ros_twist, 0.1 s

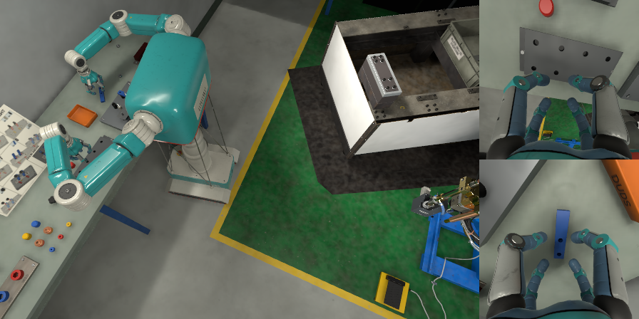R 495 -66 62, -2 1 -100, 98 -20 -2, 49, tips 0 -31 123, 31 0 123, 0 31 123, -31 0 123. L 358 344 138, 1 -1 -100, 71 -71 1, 40, tips 0 26 123, 27 0 123, 0 -27 123, -27 0 123. Base. Camera -459 717 1298, 9 -39 -92, -98 -20 -1

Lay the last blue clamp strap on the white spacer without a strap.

right_twist: {linear: {x: 0.012, y: 0.001, z: -0.059}, angular: {x: -0.02, y: -0.01, z: -0.26}}
right_gripper: {position: 0.050}
right_thumb: {thumb_x: 0.000, thumb_y: 0.000, thumb_z: 0.000}
right_index: {index_x: 0.000, index_y: 0.000, index_z: 0.000}
right_middle: {middle_x: 0.000, middle_y: 0.000, middle_z: 0.000}
right_ring: {ring_x: 0.000, ring_y: 0.000, ring_z: 0.000}
left_twist: {linear: {x: 0.000, y: 0.000, z: 0.000}, angular: {x: 0.00, y: 0.00, z: 0.00}}
left_gripper: {position: 0.040}
left_thumb: {thumb_x: 0.000, thumb_y: 0.000, thumb_z: 0.000}
left_index: {index_x: 0.000, index_y: 0.000, index_z: 0.000}
left_middle: {middle_x: 0.000, middle_y: 0.000, middle_z: 0.000}
left_ring: {ring_x: 0.000, ring_y: 0.000, ring_z: 0.000}
cmd_vel: {linear: {x: 0.000, y: 0.000}, angular: {z: 0.00}}
